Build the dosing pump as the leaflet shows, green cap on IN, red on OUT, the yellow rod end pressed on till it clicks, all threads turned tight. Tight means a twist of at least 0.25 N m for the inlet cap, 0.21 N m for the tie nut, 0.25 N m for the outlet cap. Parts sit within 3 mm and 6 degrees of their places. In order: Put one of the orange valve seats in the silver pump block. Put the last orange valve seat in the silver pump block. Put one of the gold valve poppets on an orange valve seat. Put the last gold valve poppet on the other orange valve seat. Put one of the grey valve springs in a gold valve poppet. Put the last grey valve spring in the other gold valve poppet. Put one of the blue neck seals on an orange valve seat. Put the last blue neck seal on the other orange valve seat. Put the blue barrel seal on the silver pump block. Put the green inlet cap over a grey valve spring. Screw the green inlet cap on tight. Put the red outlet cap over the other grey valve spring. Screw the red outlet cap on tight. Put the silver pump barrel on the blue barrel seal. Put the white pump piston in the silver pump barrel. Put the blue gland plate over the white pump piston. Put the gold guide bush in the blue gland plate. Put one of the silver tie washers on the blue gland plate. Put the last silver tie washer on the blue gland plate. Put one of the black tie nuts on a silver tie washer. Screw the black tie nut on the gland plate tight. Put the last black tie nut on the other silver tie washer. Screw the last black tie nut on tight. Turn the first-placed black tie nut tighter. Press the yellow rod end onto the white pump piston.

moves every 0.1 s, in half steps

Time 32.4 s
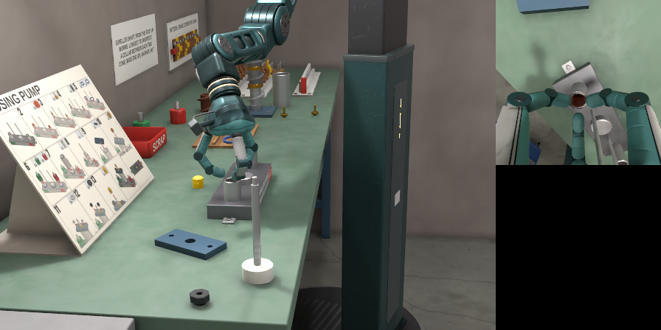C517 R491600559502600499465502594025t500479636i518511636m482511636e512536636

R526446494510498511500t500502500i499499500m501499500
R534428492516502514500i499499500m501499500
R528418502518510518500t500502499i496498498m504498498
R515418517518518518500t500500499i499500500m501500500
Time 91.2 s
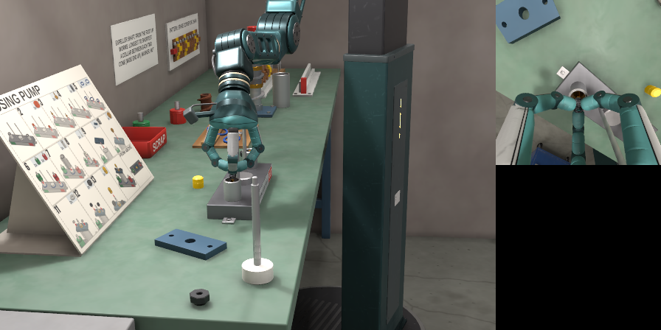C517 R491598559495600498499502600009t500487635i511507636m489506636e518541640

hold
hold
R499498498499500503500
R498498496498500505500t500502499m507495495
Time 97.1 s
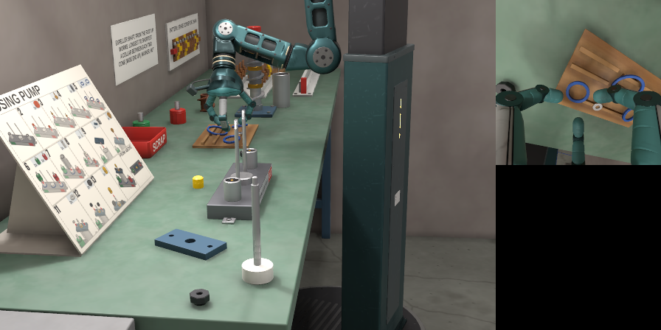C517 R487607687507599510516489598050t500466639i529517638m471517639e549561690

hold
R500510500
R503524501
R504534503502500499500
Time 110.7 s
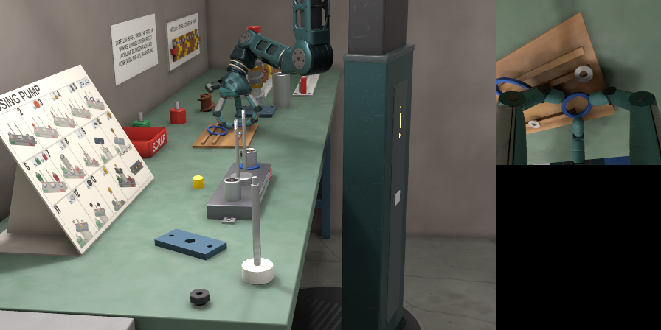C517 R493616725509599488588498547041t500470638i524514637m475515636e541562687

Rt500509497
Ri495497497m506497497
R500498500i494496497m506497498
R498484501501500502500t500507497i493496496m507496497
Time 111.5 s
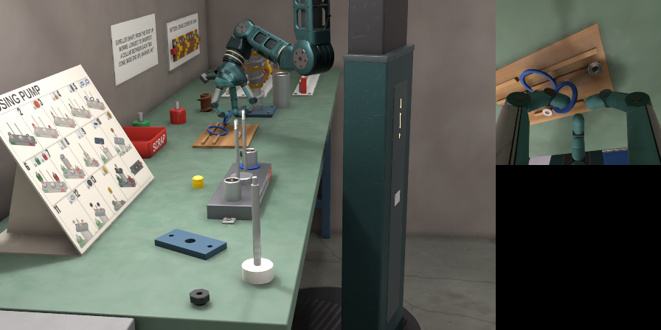C517 R489608721508599491585498553025t500478634i517510633m482510633e542562687

R464478440504484505500t500501502i500500503m501500503
R481492465t500502502
Rt500503502i499499503m502499503
Rt500504501i497498502m503498501
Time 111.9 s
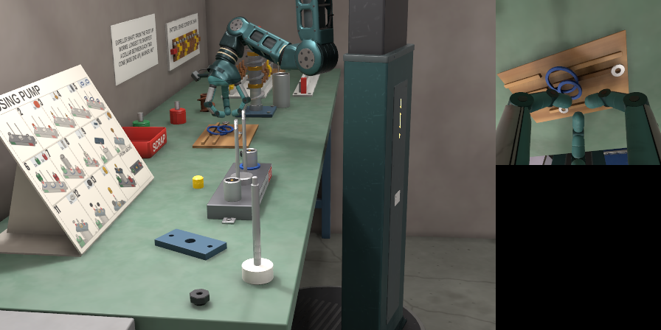C517 R485606715507600493582498557022t500481637i517510636m483510637e544562686

R500500500500500500500t500504500m504498500
R500500500t500505500i496497500m505497500
Rt500504500i495497500
Rt500504500i495497499m504497500
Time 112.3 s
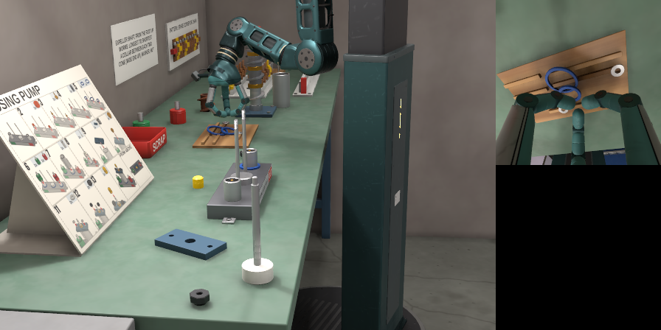C517 R485606715507600493582498557010t500487637i512507637m488507637e544562686

Rt500504500i495497500m505497500
Rt500504500i495497500m505497500
Rt500505500i496497500m505497500
R496498497501502502500t500494500i506503500m494503500
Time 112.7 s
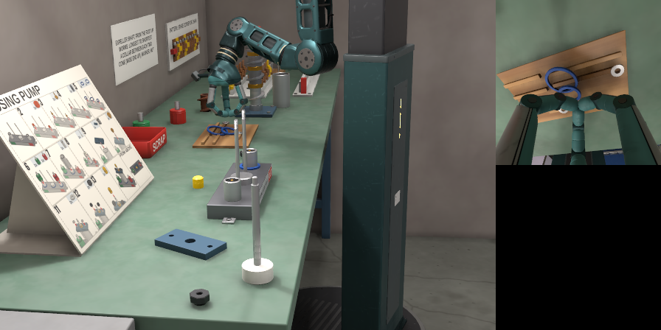C517 R485606715507600493582498557001t500491637i508504637m493504638e544562686

R488496493501508506500t500487501i511507499m488507499
R476496487499514512500t500482501i516509499m484509499
R464494480502522517500t500482502i517510501m483510501
R455490475503528521500t500487501i512507502m488507502
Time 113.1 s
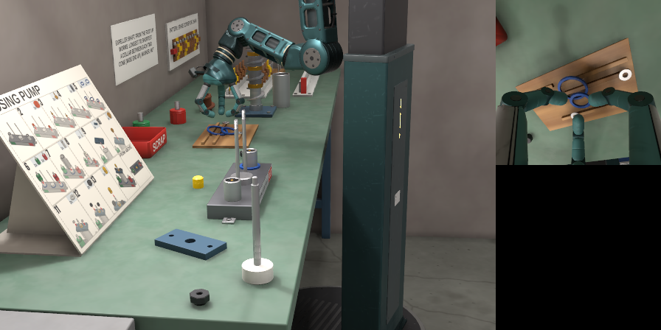C517 R479605711496600494589506546040t500471638i524514637m476514637e547561685

R450484471505532520500
R449480469506532517500i503502501
R448478472508532516500
R453480481506528513500
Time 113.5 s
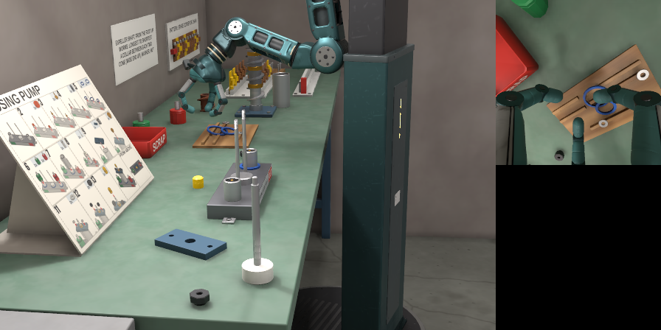C517 R467601706484599501596516524050t500466639i529517638m471517638e553560685

R463486487504520509500
R474494493502514508500
R489498496
hold
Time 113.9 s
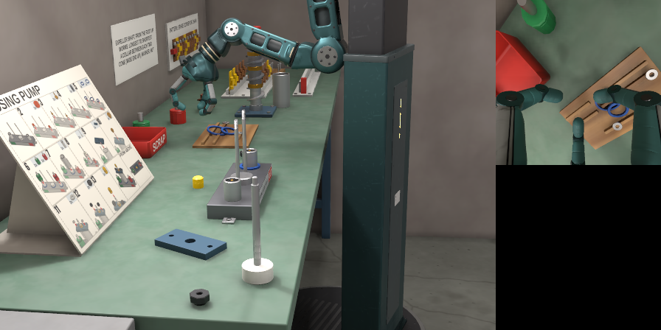C517 R463599704480598504597519516050t500466639i529517638m471517638e553561688

hold
hold
hold
hold
B499500494
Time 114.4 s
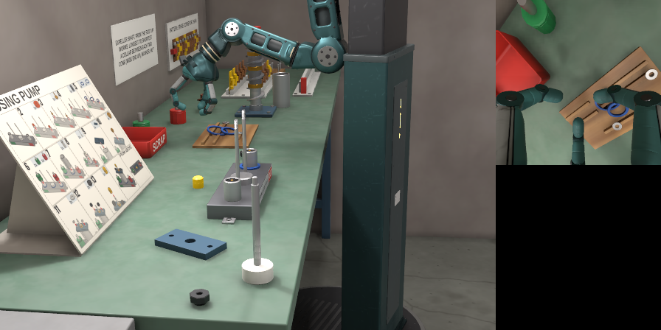C517 R463599704480598504597519516051t500466639i529517638m471517638e554560687

B496500482
R500500500 B492500467
B489500454
R503498501 B486501444
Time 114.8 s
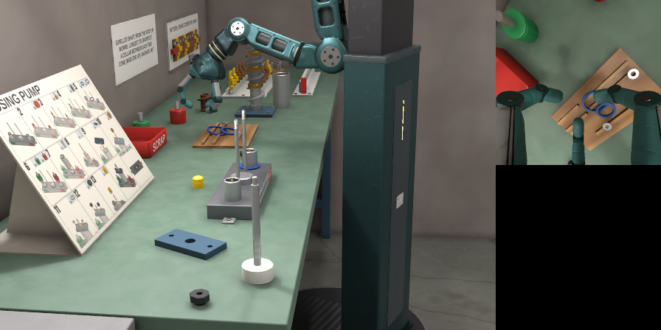C517 R469599712480598506598519506051t500466639i529517638m471517638e556561686

B484501435
R501500502 B483501430
B483501426
B483501425
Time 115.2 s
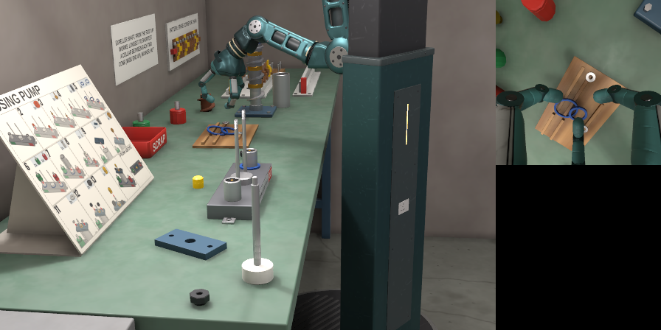C517 R483599726482598510597519485051t500466639i529517638m471517638e563561682

B483501427
B483501432
B485501440
B488501450
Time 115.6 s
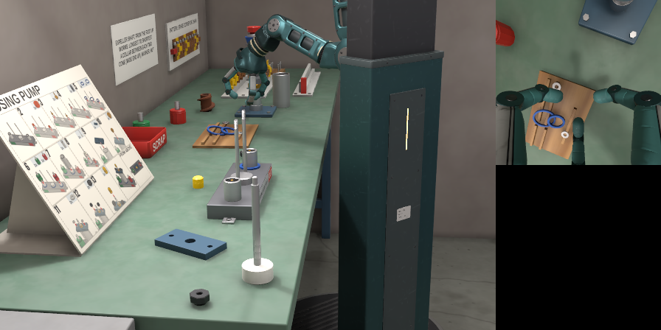C517 R499599736484598513592520466051t500466639i529517638m471517638e569561676

B491501461
R497500501 B494500474
B497500489
R498500499 B494500500
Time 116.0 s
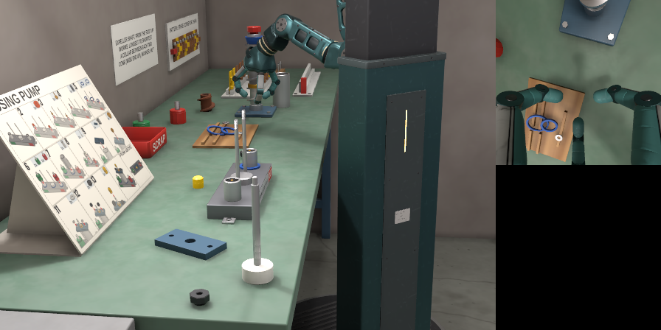C517 R505599738485598514590520460051t500466639i529517638m471517638e571560674

B484500507
B470500511
B458500515
B448499518
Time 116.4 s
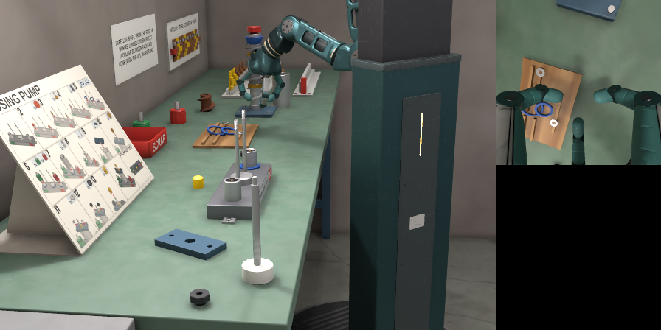C517 R509599724485598514591519463051t500466639i529517638m471517638e576561664

B441499521
B437499520
R499500502 B438499520
B442499519
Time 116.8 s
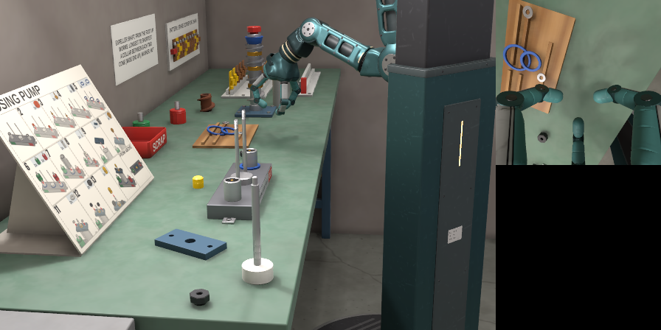C517 R519599696484598513593520469051t500466639i529517638m471517638e590560641

B449499517
B458500514
B470500510
B483500506
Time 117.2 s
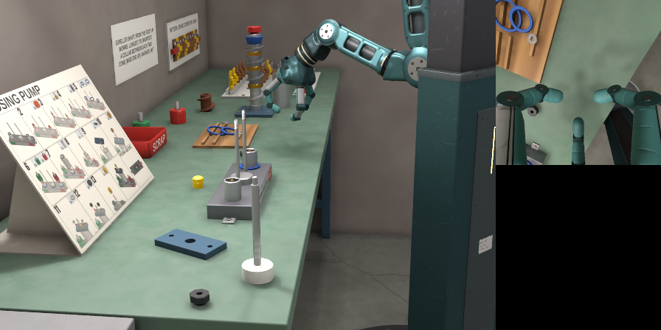C517 R527599680483598513594520473051t500466639i529517638m471517638e600561626

hold
hold
hold
hold
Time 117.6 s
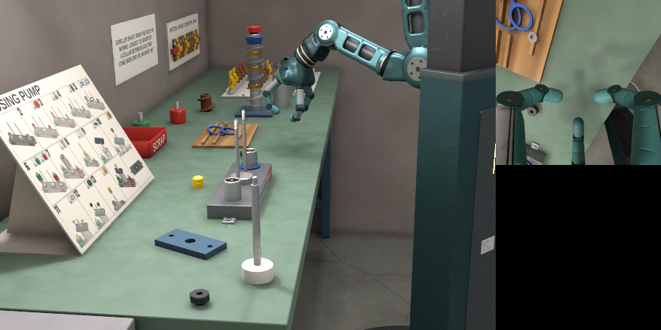C517 R526599680483598512594519473051t500466639i529517638m471517638e601561625

hold
hold
hold
hold
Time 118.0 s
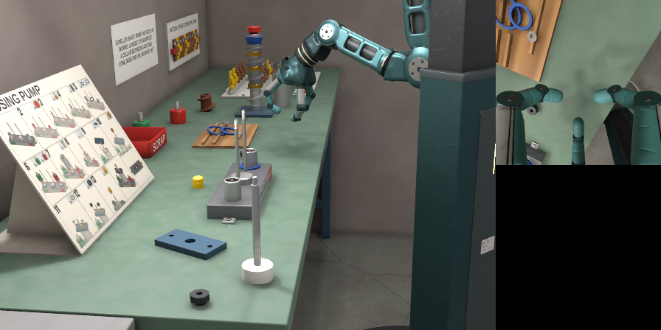C517 R526599680483598512594520473051t500466639i529517638m471517638e601561625

R485504509
R471508518
R451512530501500498500
R435516543
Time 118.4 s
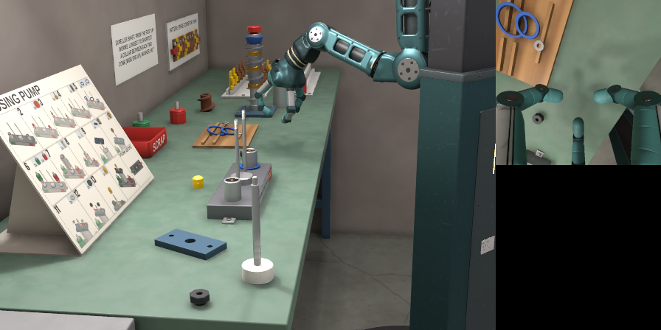C517 R519601685484598513594519473051t500466639i529517638m471517638e596562630

R426514559498502499500
R424510565
R421508565
R422510561500500503500
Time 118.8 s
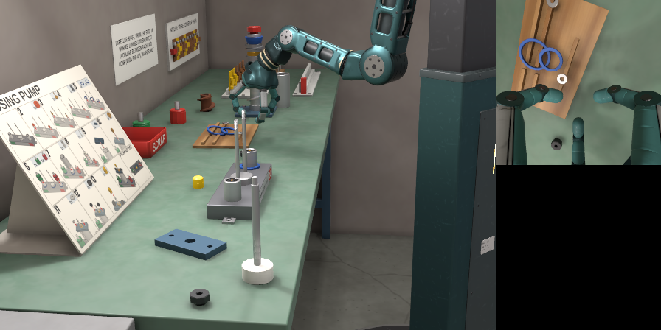C517 R502604698485598512594518472051t500466639i529517638m471517638e579561643

R424512555
R430512547
R444510535
R463508524
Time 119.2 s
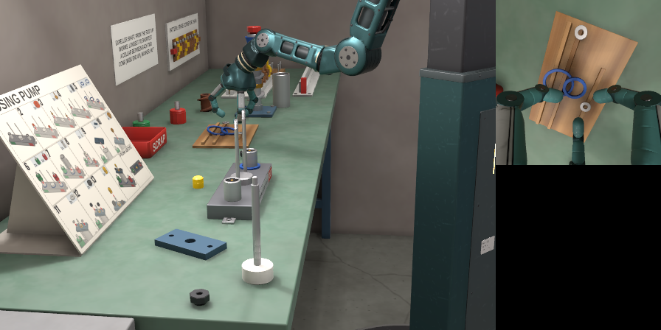C517 R488607708484598512594518472051t500466639i529517638m471517638e566557654

R481504511
hold
R501498498502500501500
hold
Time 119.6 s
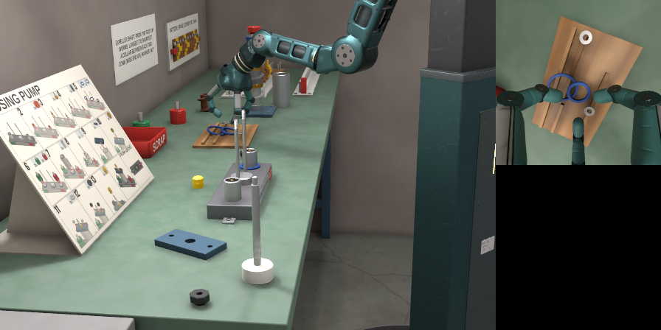C517 R487607708484598512594519472051t500466639i529517638m471517638e564556655

R500502500
R499512502
R499522502
R498530503
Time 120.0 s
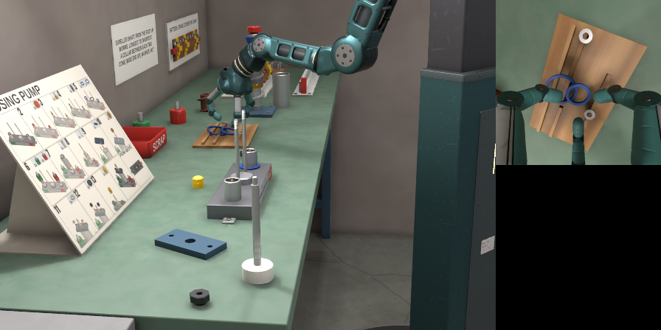C517 R486610709484598512594519472051t500466639i529517638m471517638e564556655

R496534505
R496530505
R496520502
R497510500
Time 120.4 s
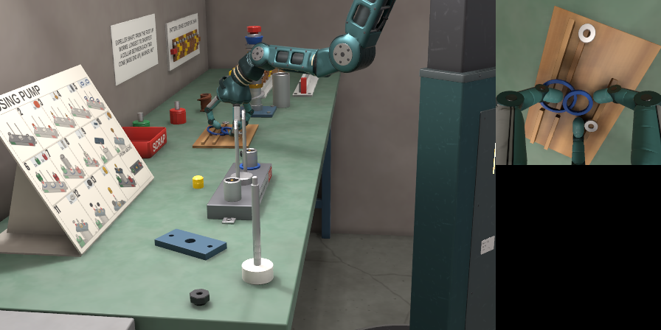C517 R485616709484598512594519472051t500466639i529517638m471517638e563555656

hold
hold
hold
Rt500506498i496498498m504498498
R500502500
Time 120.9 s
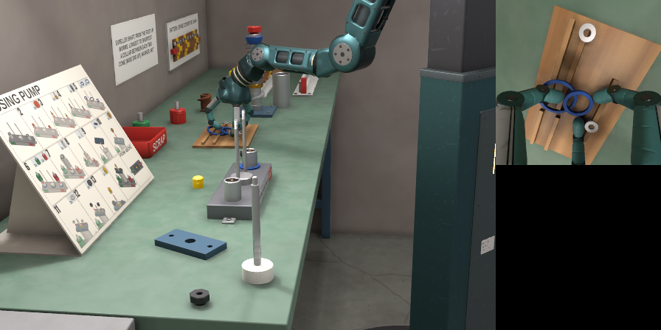C517 R485616709484598512594519472046t500469638i528516637m473516637e563555656

hold
R500502500i496498499m504498499
R499502502i496497500m504497500
Rt500496501i499500500m501500500
Rt500498500i497498498m503498498
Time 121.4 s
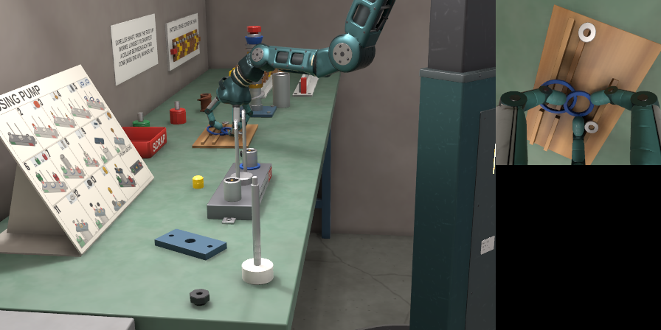C517 R485616710483598513594519472041t500471637i525514637m475514637e563555657

R500504500t500500499i496497497m504497497
Rt500503498i494496498m506496498
Rt500504498m506496498
R501498498t500505498i493496498m507496498
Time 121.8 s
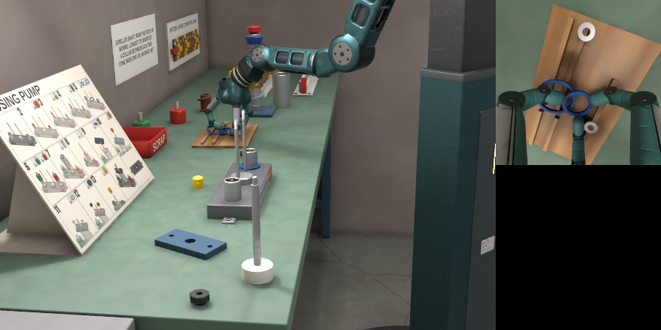C517 R485616710483598513594519472040t500469636i524514636m476514636e563555656

R504486498i492496496m508496496
R503472492t500505498i491495496m508495496
R501466476500494497500t500506497i491495495m509495495
R499466453498488493500
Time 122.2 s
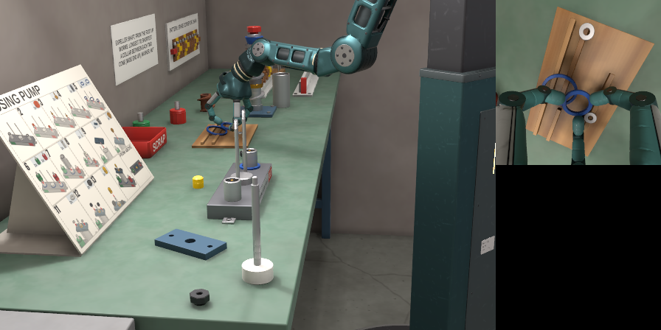C517 R486611707484598512595519473040t500470637i524514637m477514637e564556655

R494472429497482495500
R489480410497480498500
R486486405500478497500
R482486412502480497500
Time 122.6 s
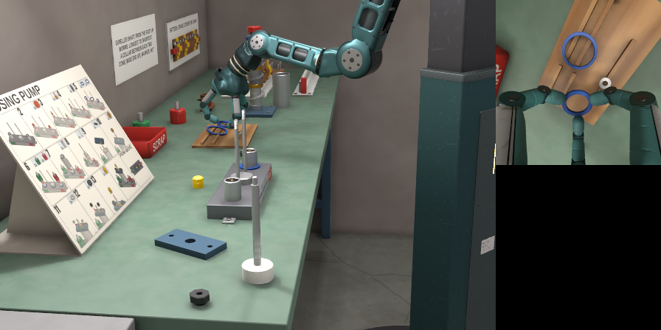C517 R484606689486599509598515487040t500470637i524514637m477514637e566558649

R481488434502486494500
R483492456502490494500
R489496479
hold
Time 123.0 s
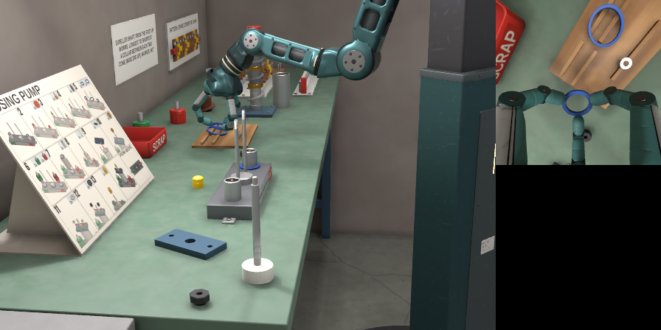C517 R481605679488599510599512495040t500470637i524514637m477514637e565558646

R500498500
hold
Rt500505498i490494494m510495494
B492500500
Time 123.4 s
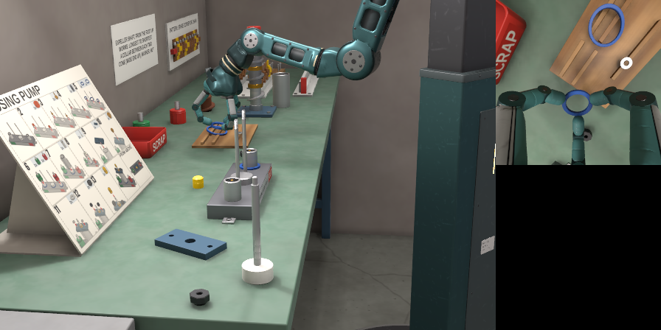C517 R481604679488599510599512495040t500470637i524514637m477514637e565558646

B478500500
B462500500
B451500501
B445500501
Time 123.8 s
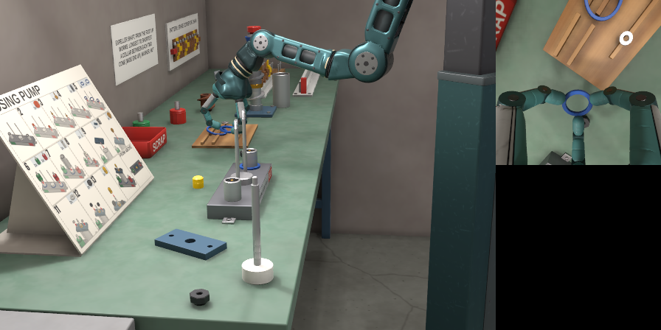C517 R489605668488599509599512495040t500470637i524514637m477514637e573558635

B444500501
B448500500
B457500500
B469500500
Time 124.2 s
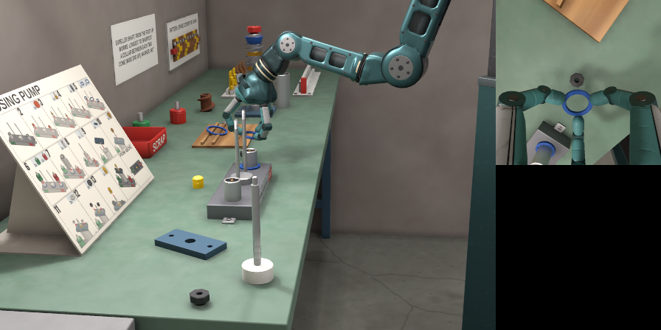C517 R503604649488599510599513495040t500470637i524514637m477514637e587558616

B484500500
hold
hold
hold
